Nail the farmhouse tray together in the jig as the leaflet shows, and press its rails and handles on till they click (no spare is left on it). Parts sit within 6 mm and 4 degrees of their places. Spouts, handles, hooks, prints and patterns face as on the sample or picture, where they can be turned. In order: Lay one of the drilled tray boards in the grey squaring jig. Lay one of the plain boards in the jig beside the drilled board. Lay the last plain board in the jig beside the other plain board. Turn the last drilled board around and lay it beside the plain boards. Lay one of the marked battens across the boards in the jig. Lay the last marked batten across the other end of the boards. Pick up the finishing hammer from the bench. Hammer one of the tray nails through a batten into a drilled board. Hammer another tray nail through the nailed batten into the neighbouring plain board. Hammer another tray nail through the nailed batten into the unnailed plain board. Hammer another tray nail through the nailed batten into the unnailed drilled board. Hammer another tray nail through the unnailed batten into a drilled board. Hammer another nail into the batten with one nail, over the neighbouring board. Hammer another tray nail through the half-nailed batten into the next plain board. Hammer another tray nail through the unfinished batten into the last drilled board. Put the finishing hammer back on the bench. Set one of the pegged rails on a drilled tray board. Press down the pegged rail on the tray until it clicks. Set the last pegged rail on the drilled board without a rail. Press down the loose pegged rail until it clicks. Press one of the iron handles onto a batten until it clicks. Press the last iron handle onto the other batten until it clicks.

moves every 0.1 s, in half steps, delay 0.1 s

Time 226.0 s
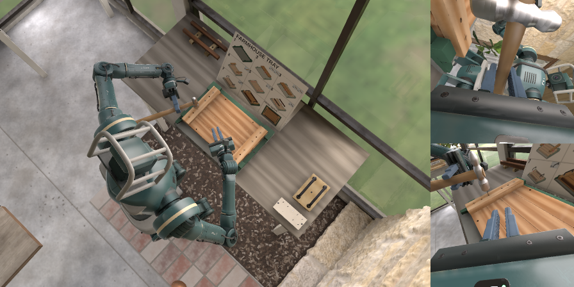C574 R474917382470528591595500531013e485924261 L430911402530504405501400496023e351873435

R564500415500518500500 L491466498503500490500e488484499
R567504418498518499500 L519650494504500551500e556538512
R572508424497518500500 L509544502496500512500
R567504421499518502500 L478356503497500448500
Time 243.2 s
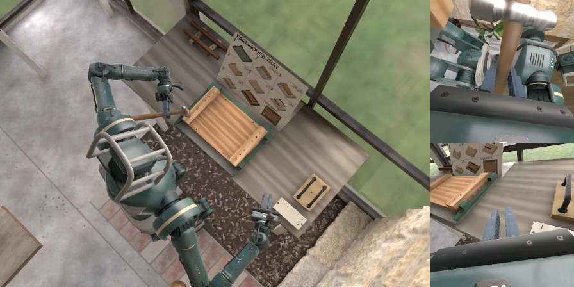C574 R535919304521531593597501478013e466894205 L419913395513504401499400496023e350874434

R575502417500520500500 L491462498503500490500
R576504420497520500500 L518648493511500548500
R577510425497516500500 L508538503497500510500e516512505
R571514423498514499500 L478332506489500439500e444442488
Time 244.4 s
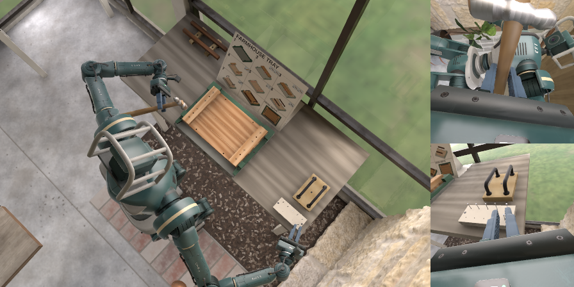C574 R565925272540532586590501457013e469898209 L415889395512495401470405502023e342866432

hold
hold
L500498497
hold
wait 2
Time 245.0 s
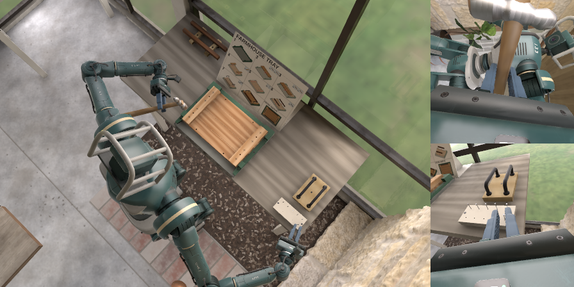C574 R565925272541532585590501457013e469898209 L415889395512495401470405502023e342866432

R504512508501500498500
R506526515
R506530512503500500500
R502524507
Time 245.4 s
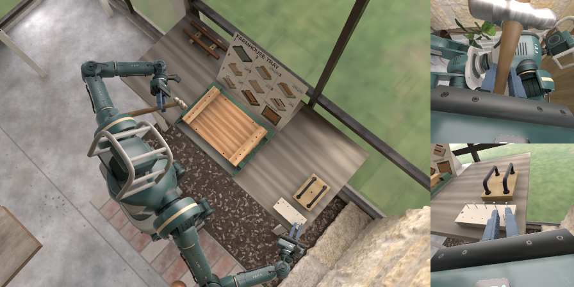C574 R566929274541531586590500457013e470900210 L415889395512495401470405502023e342866432

R500514503501500498500
hold
hold
R500500500500500500487
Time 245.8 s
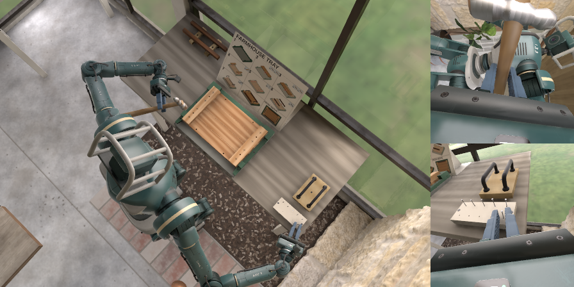C574 R566931274541530586590500457013e470902212 L415889395512495401470405502023e342866432

hold
hold
hold
hold
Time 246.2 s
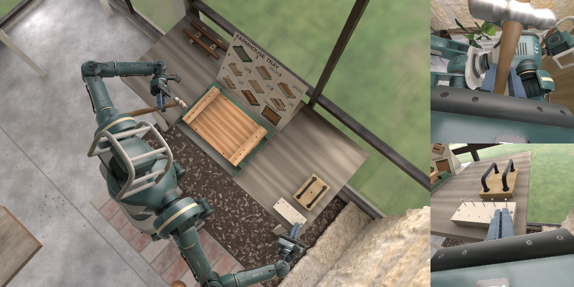C574 R566931274541530586590500457002e470902212 L415889395512495401470405502023e342866432

hold
R500484500 L501496498497496498500
R500464500 L505516496495492504500
R498440503 L522634494505492544500
R496426515500496500500 L532716491515496574500
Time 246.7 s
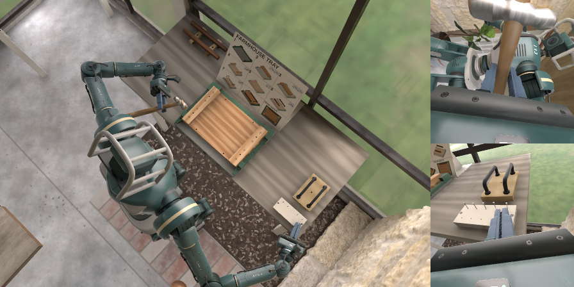C574 R566927274541530586590500457002e470900211 L416890395515493401471404502023e341866432

R485444554499486502500 L507546498502500514500
R472470587500476500500 L479352504491500446500
R464488601501470498500e544488515 L493464500501500488500e487480498
R462496607500470500500 L518648493511498548500e555542514
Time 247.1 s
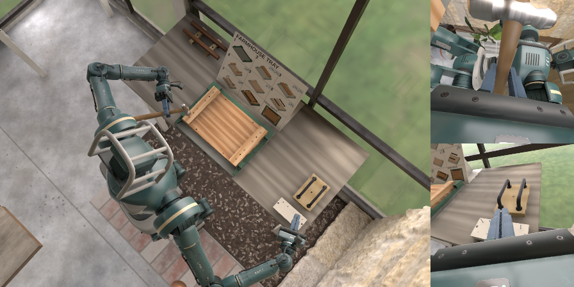C574 R562916285532531589594500466002e474894209 L417899395517496402481402501023e343869432

R466500612499470502500 L506538502499500512500
R464498608500470500500 L480352507490500447500
R462498599500470500500 L494464498501500488500
R463500605500470500500 L519648492511500548500
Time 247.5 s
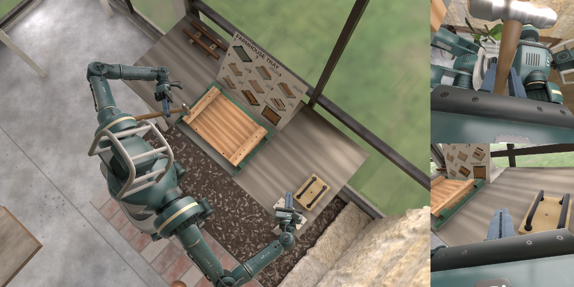C574 R554915309511531594599500488002e485894215 L417900395517496402481402501023e343869432

R466502612497470500500 L506540502498500513500
R464498608500470500500 L480352507490500447500
R461496598501470498500 L492462497501500488500e490480500
R464498601500472500500 L519650492511500548500e555542514
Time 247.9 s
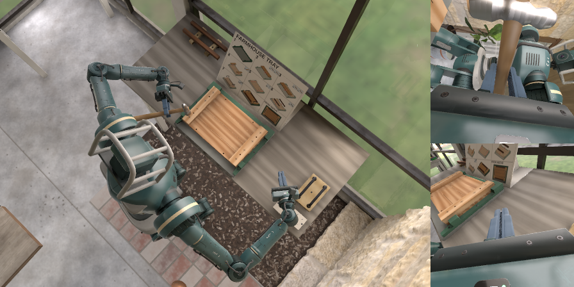C574 R547916330492532594600500509002e496899230 L419906395518498402488401500023e343870432

R468502609497472500500 L506540502499500512500e515514504
R464498603500470500500 L475328506489500439500e444448485
R466496582500474500500 L470322503492500441500
R477500563500482500500 L486434499495502476500
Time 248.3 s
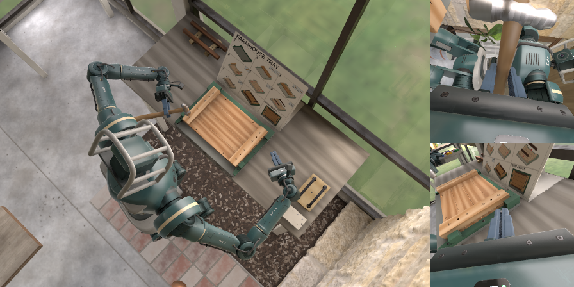C574 R538915355468532589594500534002e504904251 L417898395517495402478402501023e343869432

R490502540500490500500 L500492503
hold
hold
hold
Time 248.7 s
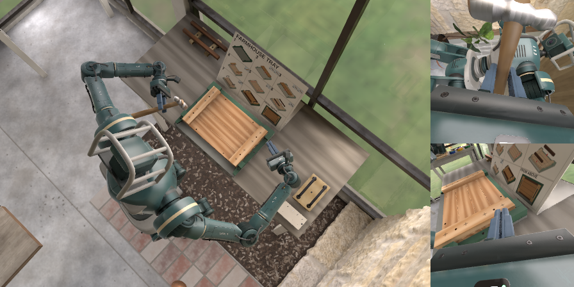C574 R535915364461532586591500542002e506904261 L416890395516491402469405504023e341866431

hold
hold
L504520498502500507500
L524636495511500546500
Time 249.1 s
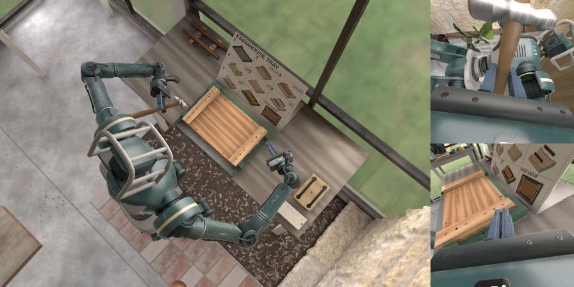C574 R535915364461532586591500542002e506904261 L416890395516491402469405504023e341866431

L533718493516498572500
L506544499503500512500
L478350506493500447500
L493462500500500490500e490480500
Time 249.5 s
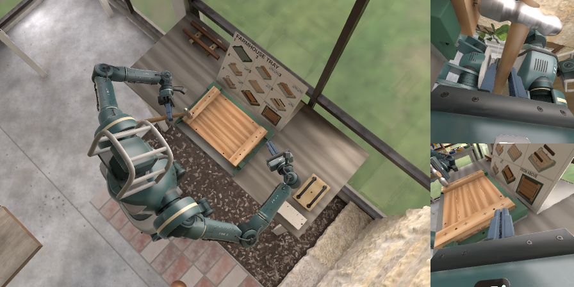C574 R535915364461532586591500541002e506904261 L420916394516501401498400499024e348874433

L519650492510498550500e555540514
L507538500499500512500
L478352506491500446500
L491462498501500488500
